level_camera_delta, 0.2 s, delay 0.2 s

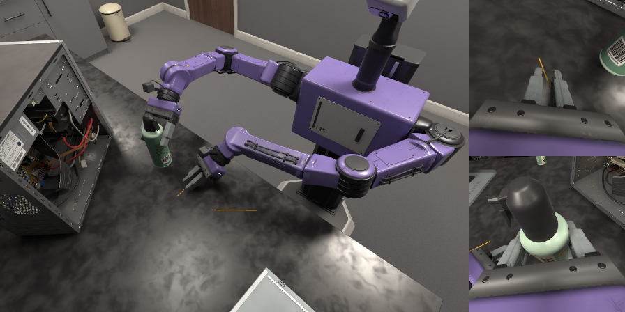R -257 581 533, -31 52 -80, -93 0 36, 65. L -159 711 458, -75 57 -35, -42 0 91, 18. Camera 729, -1 78 62, 100 2 0

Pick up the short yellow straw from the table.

R500499500500500500491 L501503500500500499482
